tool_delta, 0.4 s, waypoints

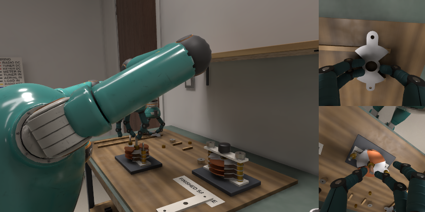R -98 221 808, -2 100 5, -89 -5 45, 36, tips 0 -19 146, 12 56 147, -12 13 147. L -43 325 1185, 0 100 0, 87 0 49, 29, tips 0 24 130, 12 -22 131, -12 -22 131. Base. Camera 346, -1 15 99, 100 4 0

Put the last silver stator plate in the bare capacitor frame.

R483437456502502496492i500483500m500500500 L498499489500500500484t500497499i500504499m500503499 B500500500
